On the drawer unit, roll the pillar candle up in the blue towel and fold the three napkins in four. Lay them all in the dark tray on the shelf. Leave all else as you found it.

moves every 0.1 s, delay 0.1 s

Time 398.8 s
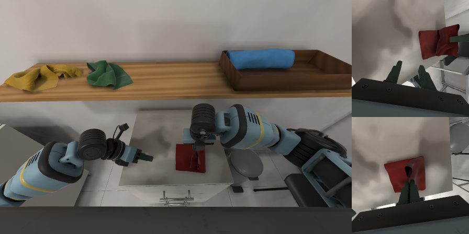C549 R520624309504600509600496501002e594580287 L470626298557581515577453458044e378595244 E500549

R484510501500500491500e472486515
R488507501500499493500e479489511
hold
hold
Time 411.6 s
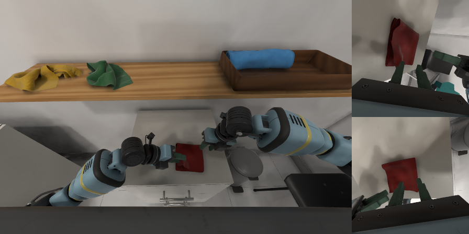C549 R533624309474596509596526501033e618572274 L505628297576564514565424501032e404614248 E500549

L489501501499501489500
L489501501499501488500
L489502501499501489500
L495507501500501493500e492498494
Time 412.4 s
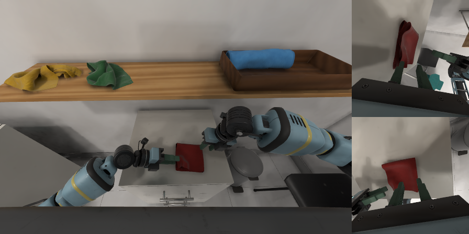C549 R533624309474596509597526501033e618572274 L501635298588547511547412500032e397614239 E500549

L513502500
L515499500
L514499500
L508499500
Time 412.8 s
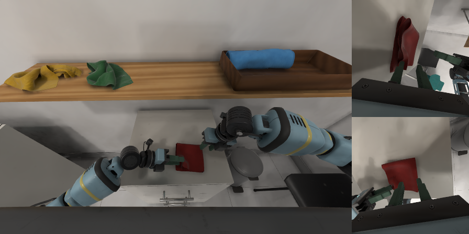C549 R533624309474596509597526501033e618572274 L507635298588547511547412500032e400615240 E500549

L502499500
hold
L500500500
hold
R500501500500500499510 L499500500500500500505
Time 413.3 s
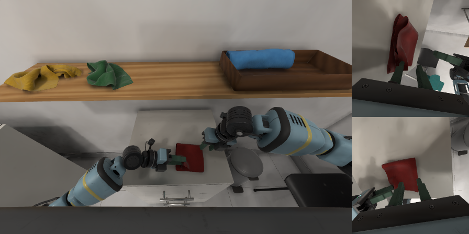C549 R533624309474596509597526501033e618572274 L508635298588547511547412500032e402616241 E500549

R497506498503500494500 L492496499
R494511497507501489517e484502513 L485493497500500500507
R492513497508502486500e479503517 L481492496
R494512498508502487500 L482492496500500501500
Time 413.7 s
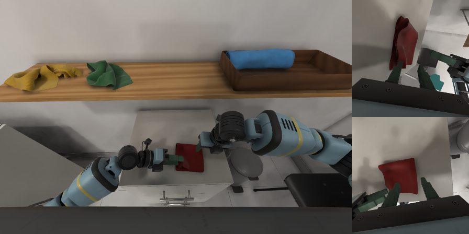C549 R531628308487598516599513502054e612573279 L503632297588547511547412500040e397614239 E500549

R496511498505501492500 L488496495502498505500
R499509499502500497500 L495500494504496510505
R501508499 L499502493505495513500
R500507499 L499502493505495513503
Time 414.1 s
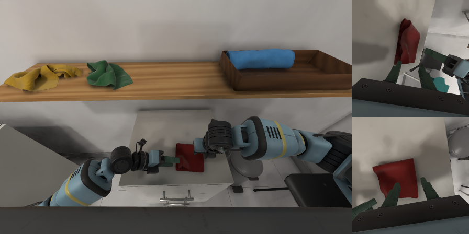C549 R530632307495598521600505501054e608575281 L499632295582555517556417499045e394613238 E500549

R499508500 L498502493505495513500
R499508500 L497502493505495513500
R500508500 L497501494505494513500
R500508499 L497501494506494513505
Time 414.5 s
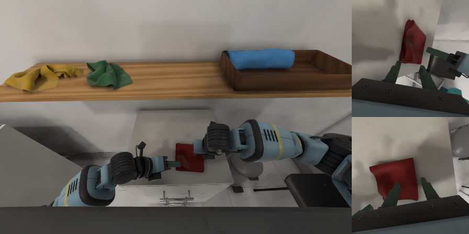C549 R530635307495598521600505501054e608577280 L498632292568568527571430498048e397615237 E500549

R500508499 L497501493506495513500
R500508500 L497501493505495513503
R500508500 L497501494505495513500
R500508500 L498501494505495513500
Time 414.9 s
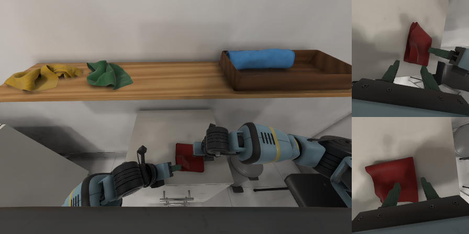C549 R530639307495598521600505501054e608579280 L497633288549578539585447500056e405619237 E500549

R500507500 L500503496506496513500
R500505500 L504505499507497513500
R500504500 L506507501508498513500
R500504500 L506507500508498513500
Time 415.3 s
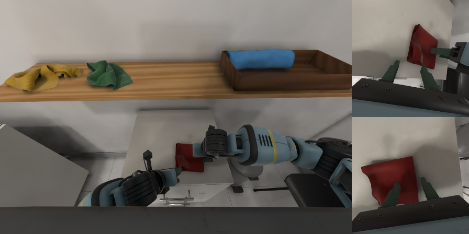C549 R530641307495598521600505501054e608580279 L498634288533581548592462500056e411621238 E500549

R500505500 L506507499507498513500e520502509
R500505500 L506506500507498513500
R500504500 L506506501508498513500
R500504500 L506506500508498513500
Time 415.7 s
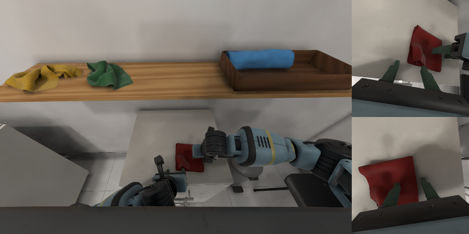C549 R530644307495598521600505502054e607581279 L500637288513579559599484500056e423623242 E500549

R500504500 L506505499508498513500
R500505500 L505505500507499512500
L503508504504499507500
L501510507
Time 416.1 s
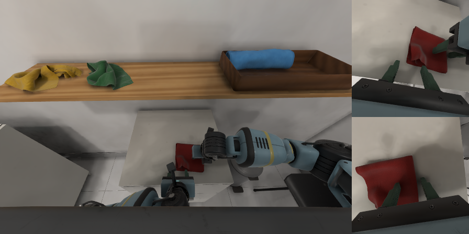C549 R530645307495598521600505502054e607581279 L502639288500574567600499501056e429623244 E500549

L500508505500500500500
hold
hold
hold
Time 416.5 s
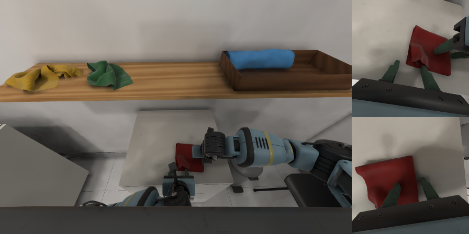C549 R530645307495598521600505502054e607581279 L502642290499574567600500501056e429623244 E500549

R500502500 L497500502
R500503500 L494500505
L495500508
L498500509e498497508
L500500510
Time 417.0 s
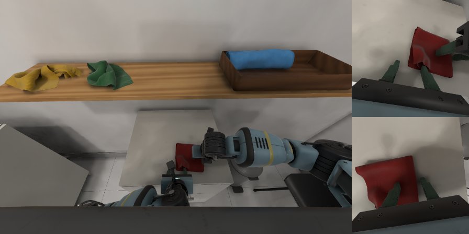C549 R530645307495598521600504502054e607582279 L501642292500574567600500501056e428622246 E500549

L499500510
L496499506
L493500503
L492500501
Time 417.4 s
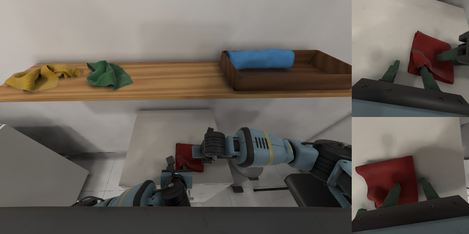C549 R530645307495598521600504502054e607581279 L499642295499574567600500501056e426622247 E500549

L492500501
L491500501
L491500501
L490499501
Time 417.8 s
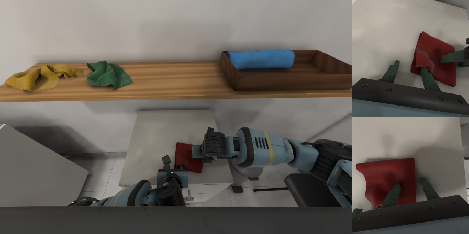C549 R530645307495598521600504502054e607581279 L496642295500574567600500501056e422621246 E500549

L488499500
L488498500
L488498500
L488499500
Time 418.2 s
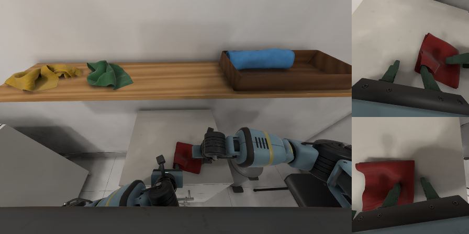C549 R530645307495598521600504502054e607581279 L491641295500574567600500501056e418621245 E500549

L488499500e488496501
L493499501
hold
hold
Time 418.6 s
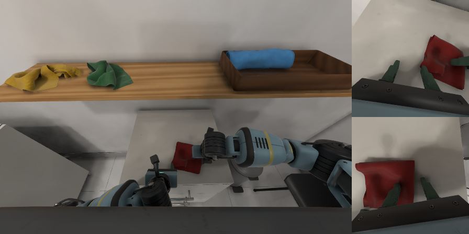C549 R530645307495598521600504502054e607581279 L487640295500574567600500501056e414619245 E500549

L500500500
R499503500500500501495 L499499500
L494494499
R497502500 L489487497
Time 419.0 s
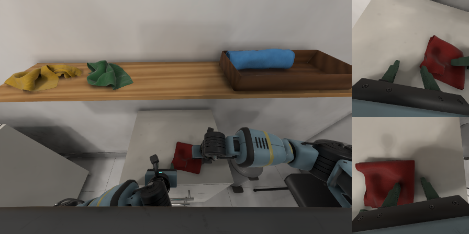C549 R530645307495598521600504501054e607581279 L486640295500574567600500501056e414619245 E500549

R496502500 L487484496
R495502500 L487485497499501500497
R494502500500500502494 L490490500496505497500
R493502500 L493494503494508494500
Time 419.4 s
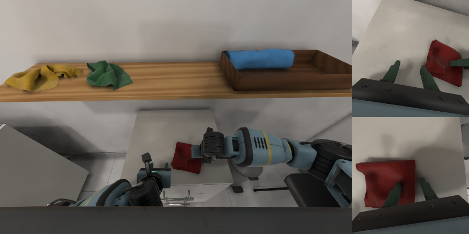C549 R529645307496598521600504501044e606582279 L481634293501575566600499500053e410618245 E500549

R494502500500500501494 L494496504492510493500
R494502500 L494496504492511493500
R495502500500500501494 L495496504492511492500e472482504
R495502500 L495496503492511492496
